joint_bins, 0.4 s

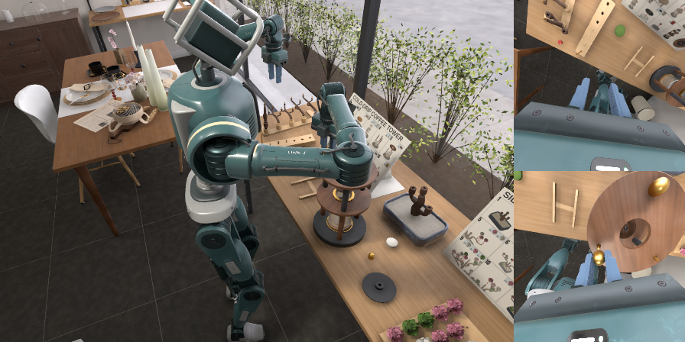R joints 92 22 -87 109 -87 93 48, 381 -29 350, 0 0 -100, 63 -78 0, 20. L joints 95 95 -69 133 -73 109 69, 267 373 431, 0 1 -100, 48 -88 -1, 36. Torso joints 495. Base. Camera 97 -899 1053, 4 75 -66, 99 -11 -7

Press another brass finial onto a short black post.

126 127 126 127 125 126 128 23 128 128 128 128 128 128 128 83 128 128 128 128
